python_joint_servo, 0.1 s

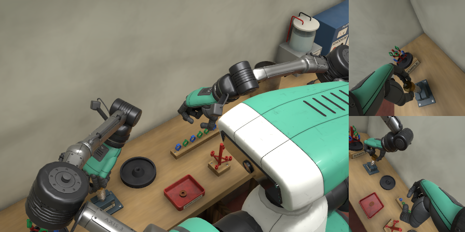R joints 113 51 -75 133 -98 84 -120, 395 -64 232, 0 0 -100, 92 39 0, 10, tips 18 29 106, 17 65 108, 6 44 75, -10 40 66, -21 39 59. L joints -50 147 59 102 99 -108 158, 472 211 124, 0 1 -100, 17 -99 -1, 28, tips 15 -25 125, 24 -67 126, 7 -68 126, -10 -40 66, -21 -39 59. Torso joints 220. Base. Camera -185 446 1020, 57 -43 -70, -60 -80 -1
right.servo_j([1.973, 0.897, -1.307, 2.317, -1.705, 1.474, -2.087])
right.gripper.move(0.010)
right.move_thumb(0.018, 0.029, 0.106)
right.move_index(0.017, 0.065, 0.108)
right.move_middle(0.006, 0.044, 0.075)
right.move_ring(-0.010, 0.040, 0.066)
right.move_little(-0.021, 0.039, 0.059)
left.servo_j([-0.881, 2.563, 1.022, 1.782, 1.729, -1.878, 2.761])
left.gripper.move(0.028)
left.move_thumb(0.015, -0.025, 0.125)
left.move_index(0.024, -0.067, 0.126)
left.move_middle(0.007, -0.068, 0.126)
left.move_ring(-0.010, -0.040, 0.066)
left.move_little(-0.021, -0.039, 0.059)
torso.move(0.220)
base.move(0.000, 0.000, 0.000)

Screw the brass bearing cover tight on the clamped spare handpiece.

right.servo_j([1.972, 0.900, -1.307, 2.318, -1.705, 1.472, -2.089])
right.move_index(0.018, 0.064, 0.108)
right.move_ring(-0.010, 0.040, 0.067)
right.move_little(-0.021, 0.038, 0.059)
left.servo_j([-0.882, 2.566, 1.021, 1.780, 1.730, -1.878, 2.761])
left.gripper.move(0.011)
left.move_thumb(0.015, -0.031, 0.125)
left.move_index(0.024, -0.066, 0.126)
left.move_middle(0.007, -0.067, 0.126)
left.move_little(-0.021, -0.039, 0.060)
